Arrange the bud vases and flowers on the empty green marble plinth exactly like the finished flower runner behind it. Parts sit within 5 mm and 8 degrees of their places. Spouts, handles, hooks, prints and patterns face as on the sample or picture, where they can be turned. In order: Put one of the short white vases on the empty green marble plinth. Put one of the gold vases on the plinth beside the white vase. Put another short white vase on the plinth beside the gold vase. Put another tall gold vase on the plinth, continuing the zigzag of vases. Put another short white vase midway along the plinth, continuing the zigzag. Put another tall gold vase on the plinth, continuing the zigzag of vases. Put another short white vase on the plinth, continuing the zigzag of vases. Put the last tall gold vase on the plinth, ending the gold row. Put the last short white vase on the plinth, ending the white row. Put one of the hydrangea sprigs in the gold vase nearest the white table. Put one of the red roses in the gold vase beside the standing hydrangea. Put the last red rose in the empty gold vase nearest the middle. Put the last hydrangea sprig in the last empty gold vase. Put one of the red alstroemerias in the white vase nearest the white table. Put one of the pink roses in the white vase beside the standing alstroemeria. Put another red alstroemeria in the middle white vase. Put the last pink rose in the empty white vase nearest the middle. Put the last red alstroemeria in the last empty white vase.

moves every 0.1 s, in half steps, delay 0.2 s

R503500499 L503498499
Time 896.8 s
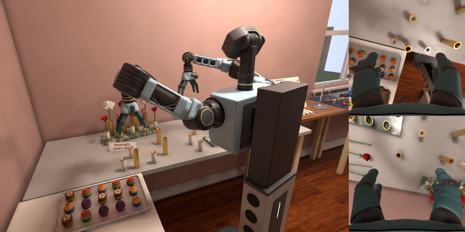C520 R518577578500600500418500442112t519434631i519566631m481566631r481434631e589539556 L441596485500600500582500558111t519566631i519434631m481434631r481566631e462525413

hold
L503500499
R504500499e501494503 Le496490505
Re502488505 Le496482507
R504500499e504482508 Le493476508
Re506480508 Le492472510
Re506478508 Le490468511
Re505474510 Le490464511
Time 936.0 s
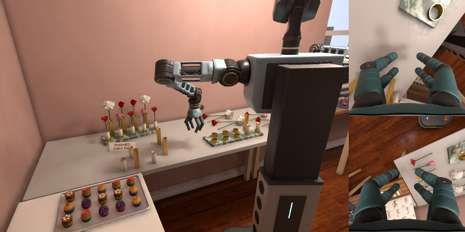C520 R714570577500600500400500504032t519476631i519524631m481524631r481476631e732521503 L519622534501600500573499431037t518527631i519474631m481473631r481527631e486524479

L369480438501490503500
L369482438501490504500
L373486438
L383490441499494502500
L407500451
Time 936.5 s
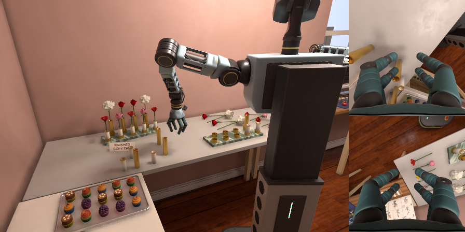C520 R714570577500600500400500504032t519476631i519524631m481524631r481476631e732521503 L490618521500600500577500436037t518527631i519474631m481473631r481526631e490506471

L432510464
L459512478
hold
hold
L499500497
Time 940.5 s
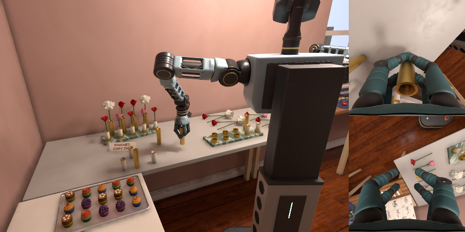C520 R714570577500600500400500504032t519476631i519524631m481524631r481476631e732521503 L510630531500600500578500437000t520502630i519496630m481498630r481504630e485526479

L629486561
L629486561
L627484560
L627486560
L629486561500498500500e569594589
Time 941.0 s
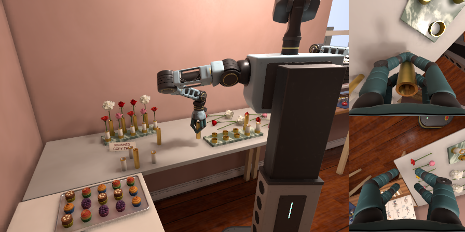C520 R714570577500600500400500504032t519476631i519524631m481524631r481476631e732521503 L536628543500600500578500438000t520502630i519496630m481498630r481504630e489548491

L629486561
L630484559
L630486559
L630486559
L630490559
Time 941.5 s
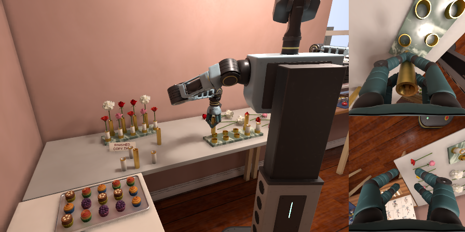C520 R714571577500600500400500504032t519476631i519524631m481524631r481476631e732521502 L561625556500600500579500438000t520502630i519496630m481498630r481504630e505565509

L628492558
L622498556
L613504551503498499500
L590514539
L564520528
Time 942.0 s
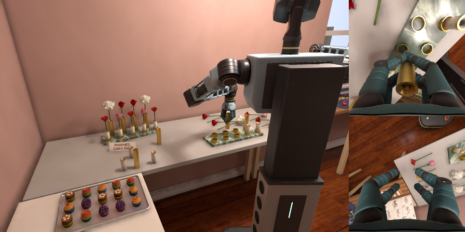C520 R714571577500600500400500504032t519476631i519524631m481524631r481476631e732521502 L587624568499600499579500438000t520502630i519496630m481498630r481504630e527570524

L535518514503500499500
L514512507
L504504501
hold
hold
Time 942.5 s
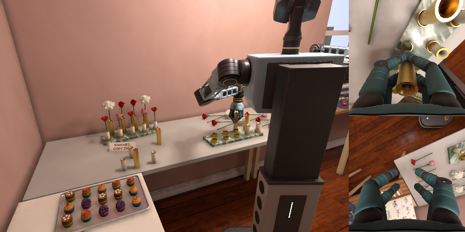C520 R714571577500600500400500504032t519476631i519524631m481524631r481476631e732521502 L598627573499600500579501439000t520502630i519496630m481498630r481504630e536571527

hold
hold
hold
L495500496
hold
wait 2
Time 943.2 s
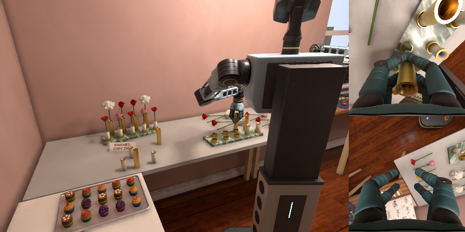C520 R714571577500600500400500504032t519476631i519524631m481524631r481476631e732521502 L598627573500600500579500439000t520502630i519496630m481498630r481504630e536571527

hold
L502500507502500501500
L506502515
L509504518
L507508515503500499500
L504516508
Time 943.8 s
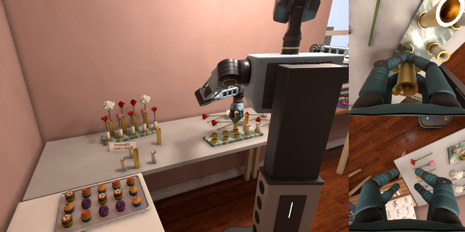C520 R714571577500600500400500504032t519476631i519524631m481524631r481476631e732521502 L598628575499600501579501439000t520502630i519496630m481498630r481504630e538570528

L501522503
L498528499502500501500
L498530499
L499526497
L499520497
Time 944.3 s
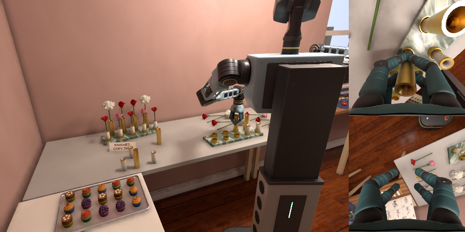C520 R714571577500600500400500504032t519476631i519524631m481524631r481476631e732521502 L599633577499600502579502439000t520502629i519496630m481498630r481504630e539571528

L497512497
hold
hold
hold
Lt499497498i500508496m500506496r500492496
L499498497t499507500i500497499m500495499r500503499
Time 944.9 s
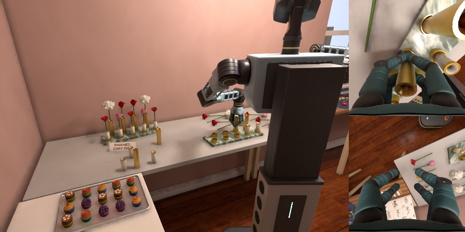C520 R714571577500600500400500504032t519476631i519524631m481524631r481476631e732521502 L599635577499600502579502439000t520502629i519496630m481498630r481504630e540572527

L499496497t499518502i500484501m500483502r500516502
L499492497t499517502i500479502m500479502r500520502
L499476497t499519501i500479501m500479502r500521501e500500500
L499456497t500511500i500489500m500488500r500512500
L499428497t500505500i500496500m500496500r500504500
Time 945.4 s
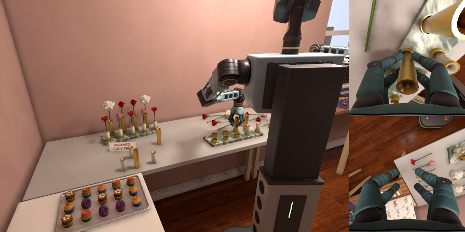C520 R714571577500600500400500504032t519476631i519524631m481524631r481476631e732521502 L599634577499600502579502439025t519520631i519479631m481480631r481521631e540572527

L496408499
L492408497t500499500r500499500
L485420495t500499500
L463442485
L439460475
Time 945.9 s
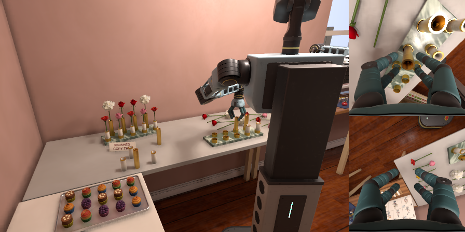C520 R714571577500600500400500504032t519476631i519524631m481524631r481476631e732521502 L599619576500600503579502439034t519525631i519475631m481475631r481525631e537568529

L407474462497498501500
L385482452497496501500e404496453
L373486446497496503500e396492439
L368490442497496503500
L366492440
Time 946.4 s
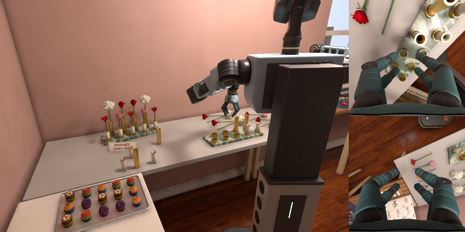C520 R714571577500600500400500504032t519476631i519524631m481524631r481476631e732521502 L582613570499600502580502440033t519525631i519475631m481475631r481525631e521566523

L364494439497496503500
L365496437
L366498435
L366500433497498501500
L369500432
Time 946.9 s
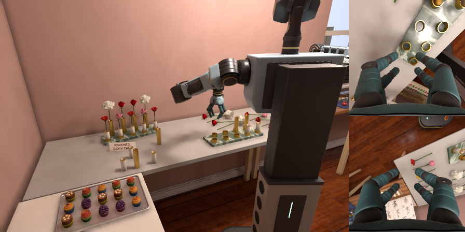C520 R714571577500600500400500504032t519476631i519524631m481524631r481476631e732521502 L553612557498600501581502442033t519525631i519475631m481475631r481525631e499558506

L370500428497496501500
L373502427
L373504425
L375504426
L377506422498498499500
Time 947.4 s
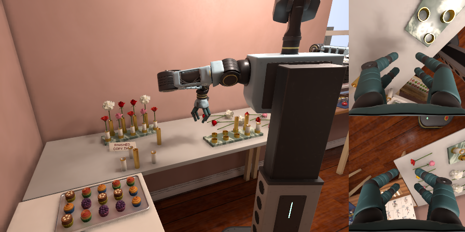C520 R714570577500600500400500504032t519476631i519524631m481524631r481476631e732521503 L530612544498600500582502443033t519525631i519475631m481475631r481525631e486535485

L379506421
L380508417
L380510417500498500500
L382512413
L382514411501498498500e522448459
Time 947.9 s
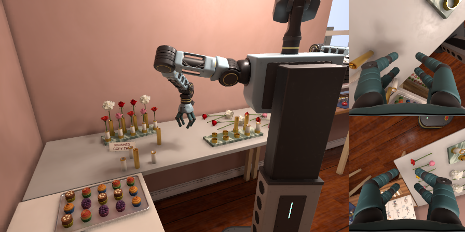C520 R714571577500600500400500504032t519476631i519524631m481524631r481476631e732521503 L506614529499600500583501444033t519525631i519475631m481475631r481525631e488511472

L385518410e517464462
L386520408e513482462
L388526407e508492471
L392530408500500500500
L399538411
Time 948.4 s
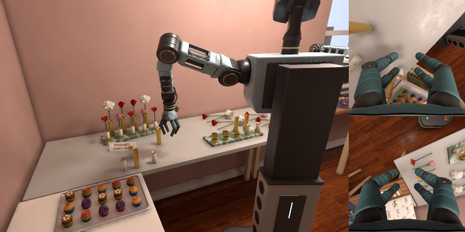C520 R714570577500600500400500504032t519476631i519524631m481524631r481476631e732521503 L481619509500600500583500444033t519525631i519475631m481475631r481525631e492503464

L408544416
L430548434
L452546454
L475534475
L490520486
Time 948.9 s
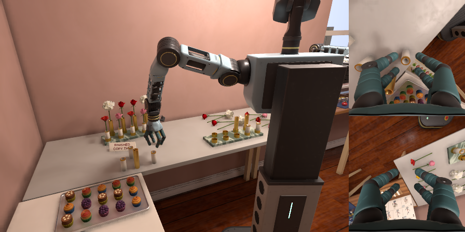C520 R714570577500600500400500504032t519476631i519524631m481524631r481476631e732521503 L466627496501600500583500445033t519525631i519475631m481475631r481525631e490508461

hold
L499502496
hold
hold
hold
hold
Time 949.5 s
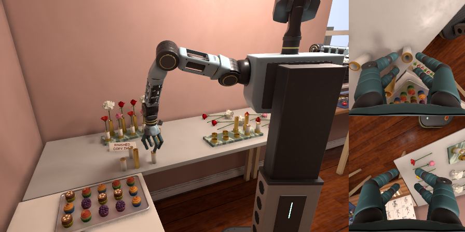C520 R714570577500600500400500504032t519476631i519524631m481524631r481476631e732521503 L464630495500600500583500444033t519525631i519475631m481475631r481525631e489510462

L503498499
L504498499
hold
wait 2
L503510499t500495500i500506500m500505500r500495500
L503522499
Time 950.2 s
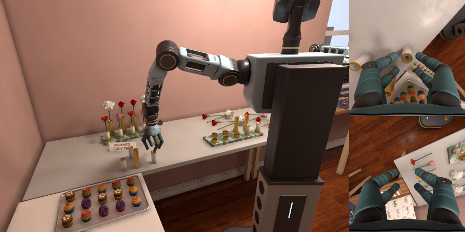C520 R714570577500600500400500504032t519476631i519524631m481524631r481476631e732521503 L465629495500600500583500444033t519525631i519475631m481475631r481525631e489510462

L503538499t500495500m500505500r500495500
L501548498t500495500i500506500m500505500r500495500
L501554498t500495500i500506500m500505500r500495500
L501554496t500495500i500506500m500505500r500495500
L501546498t500495500i500506500m500505500r500495500
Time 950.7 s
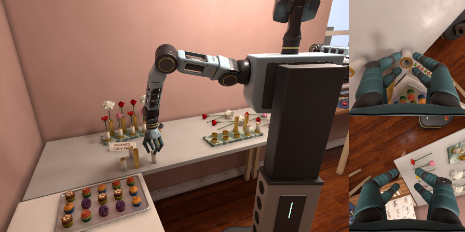C520 R714570577500600500400500504032t519476631i519524631m481524631r481476631e732521503 L465637495500600500583500444018t519517631i519483631m481482631r481518631e488515465

L501534498t500495500i500506500m500505500r500495500
L501520498t500495500i500506500m500505500r500495500
Lt500495500i500506500m500505500r500495500
Lt500495500i500506500m500505500r500495500
L501496496t500495500m500501500r500495500
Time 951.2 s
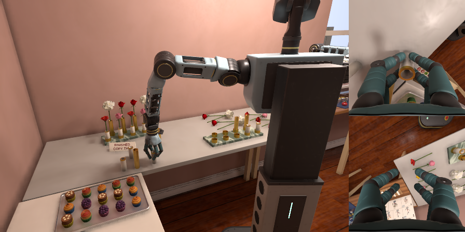C520 R714570577500600500400500504032t519476631i519524631m481524631r481476631e732521503 L465643495500600500583500444002t519510631i519491631m481489631r481511631e486520469

L501480498t500497500i500502500m500501500r500499500
L503462499t500497498i500506497m500506497r500494497
L513454511t500494496i500511494m500512495r500490495
L531456526t500492495i500514492m500514493r500487493
L557462545t500492496i500514493m500513494r500487494
